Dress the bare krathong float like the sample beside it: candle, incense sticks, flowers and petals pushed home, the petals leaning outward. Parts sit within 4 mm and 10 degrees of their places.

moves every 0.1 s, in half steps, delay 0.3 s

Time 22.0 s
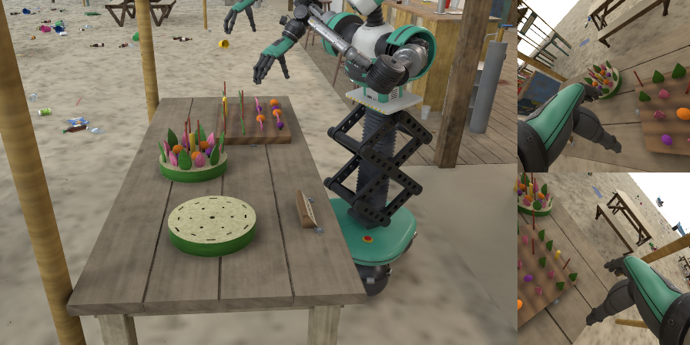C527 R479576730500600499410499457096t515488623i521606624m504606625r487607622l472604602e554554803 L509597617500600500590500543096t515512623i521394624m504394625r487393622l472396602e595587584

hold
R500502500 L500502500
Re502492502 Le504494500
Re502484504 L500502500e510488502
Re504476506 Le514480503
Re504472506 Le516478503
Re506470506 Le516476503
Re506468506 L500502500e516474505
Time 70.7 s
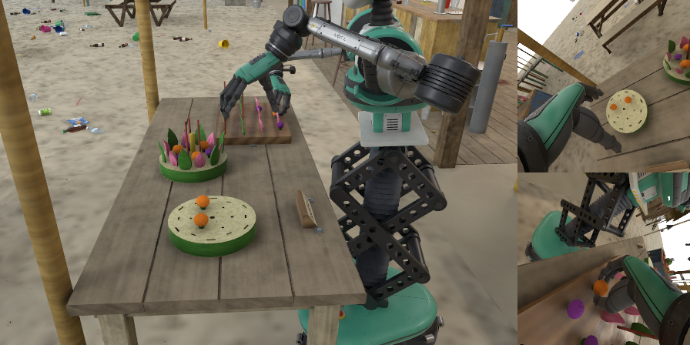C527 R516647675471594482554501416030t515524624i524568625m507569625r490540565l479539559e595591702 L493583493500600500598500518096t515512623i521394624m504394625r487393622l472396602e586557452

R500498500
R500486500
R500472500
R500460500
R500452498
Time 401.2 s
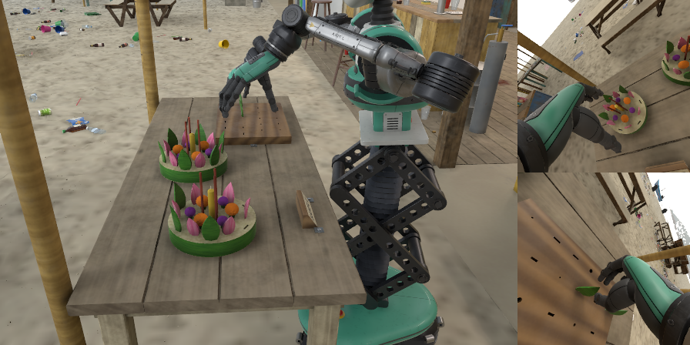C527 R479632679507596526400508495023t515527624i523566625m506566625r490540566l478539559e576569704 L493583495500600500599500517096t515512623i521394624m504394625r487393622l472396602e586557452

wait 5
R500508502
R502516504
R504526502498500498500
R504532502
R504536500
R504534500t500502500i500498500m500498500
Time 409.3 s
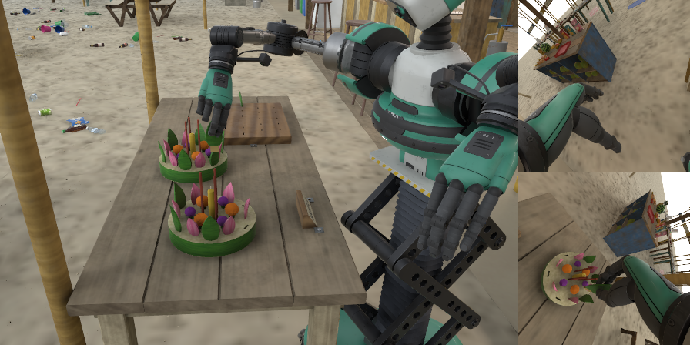C527 R471597496473596507508509401003t515537624i523555625m506556625r490542559l479540554e514562591 L562584373500600500573500568096t515512623i521394624m504394625r487393622l472396602e663557390

hold
hold
hold
hold
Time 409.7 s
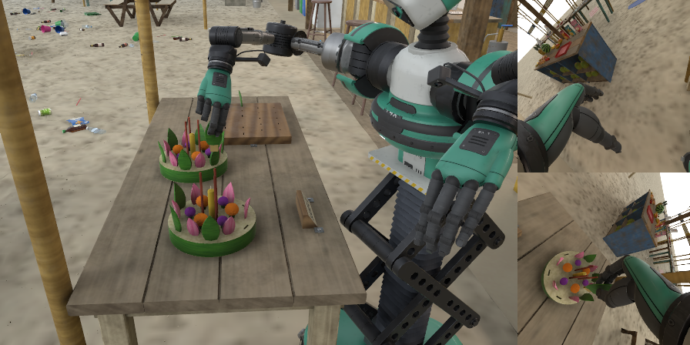C527 R470598497474596506508508401003t515537624i524555625m506556625r490542559l479540554e514562592 L561583374500600500573500568096t515512623i521394624m504394625r487393622l472396602e662557390

R510496490500486500500
R521492477500470500500
R527492471500464500500
R527496471500464500500
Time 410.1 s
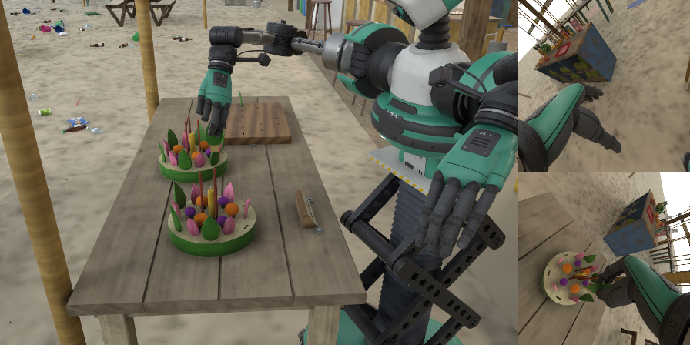C527 R470598497473596506509509401003t515537624i524555625m506556625r490542559l479540554e514562591 L562583374500600500573500568096t515512623i521394624m504394625r487393622l472396602e662557390

R525498473500464500500
R525500473500462498500
R525502473500464498500
R525506473500464500500
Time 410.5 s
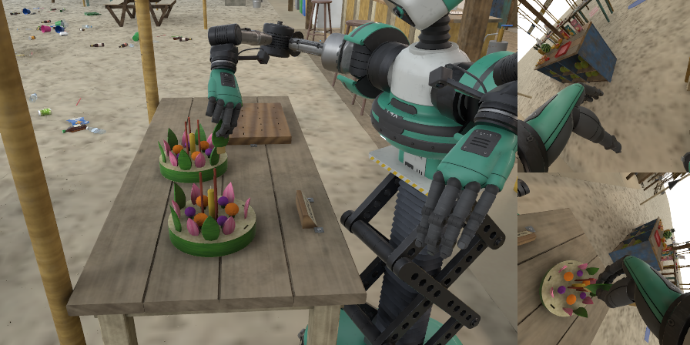C527 R476596490472596499534509406003t515537624i524555625m506556625r490542559l479540554e511562588 L562584374500600500573500568096t515512623i521394624m504394625r487393622l472396602e662557390

R525512473500464500500e485498471
R525516471500464500500e485504471
R525524471500464500500e483506465
R525534471500464500500e485514469
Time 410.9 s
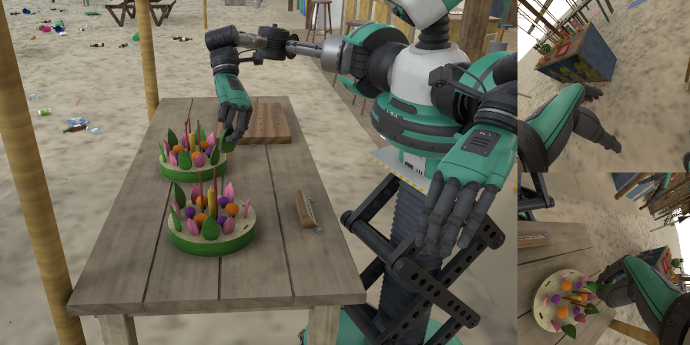C527 R481597484474596491558509419003t515537624i524555625m506556625r490542559l479540554e508563582 L562583374500600500573500568096t515512623i521394624m504394625r487393622l472396602e662557390

R523548471500464500500
R523566473500466498500
R519582477500472500500
R515590483500478500500
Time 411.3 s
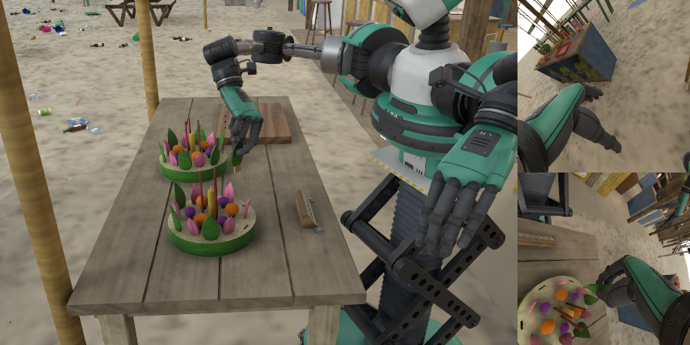C527 R486603477476596485577509437003t515537624i524555625m506556625r490542559l479540554e505564575 L562584374500600500573500568096t515512623i521394624m504394625r487393622l472396602e662557390

R510584488500486500500e498530488
R504574494e500522492
R500558498498498500500
R502542500
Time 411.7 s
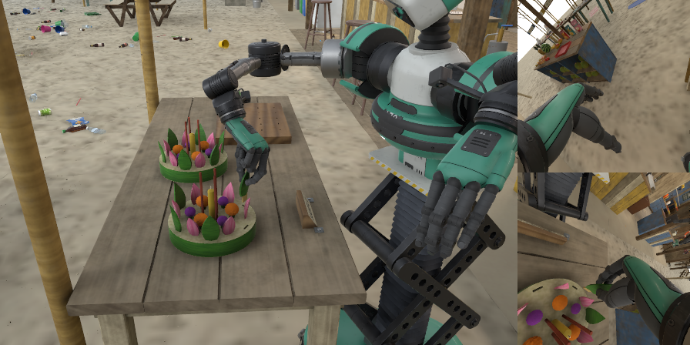C527 R490621473480596481588509454003t515537624i524555625m506556625r490542559l479540554e502571569 L562583374500600500573500568096t515512623i521394624m504394625r487393622l472396602e662557390

R502522500
hold
hold
hold
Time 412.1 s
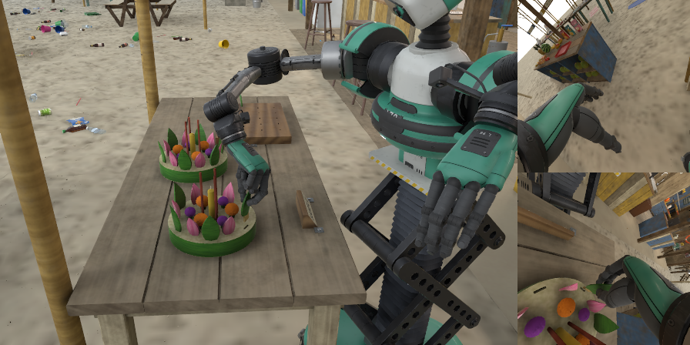C527 R491633472481596480589508455003t515537624i524555625m506556625r490542559l479540554e502576568 L562583374500600500573500568096t515512623i521394624m504394625r487393622l472396602e663557390

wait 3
R498504504498500498500
R498510508496498498500
R498512504
R500508498498500498500
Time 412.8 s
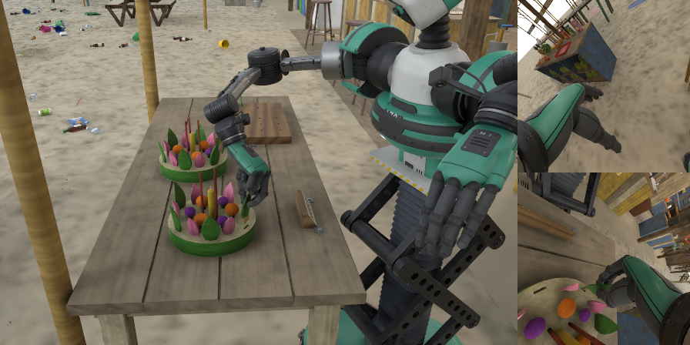C527 R491633472481596480589508455003t515537624i524555625m506556625r490542559l479540554e502576568 L562583374500600500573500568096t515512623i521394624m504394625r487393622l472396602e663557390

R500506496
R502506496
R502506494
R500506496
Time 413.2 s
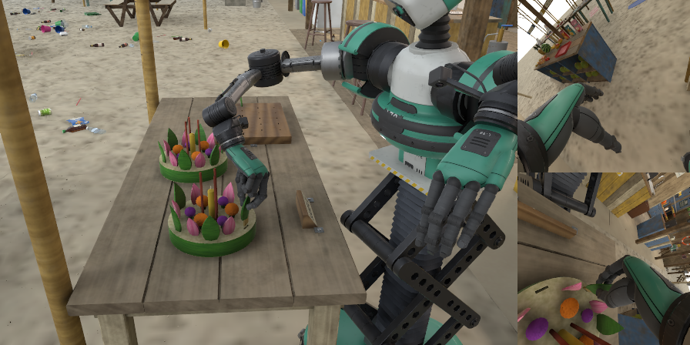C527 R490635472482596478589506455003t515537624i524555625m506556625r490542559l479540554e503578568 L562583374500600500573500568096t515512623i521394624m504394625r487393622l472396602e663557390

R500510498
R500512500
R500514502
R498514502
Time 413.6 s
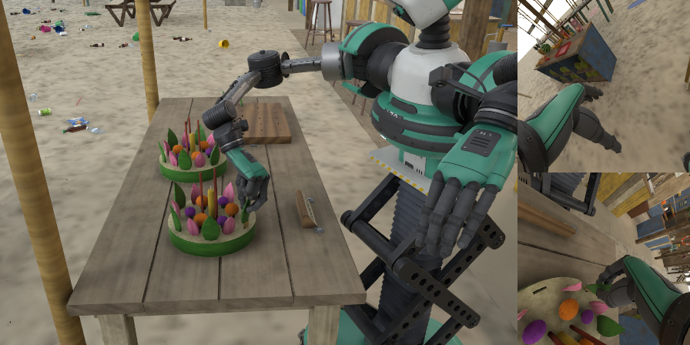C527 R490637472482596478589506455003t515537624i524555625m506556625r490542559l479540554e503579567 L562583374500600500573500568096t515512623i521394624m504394625r487393622l472396602e663557390

R498514502
R500512502
R500508500
R500502500
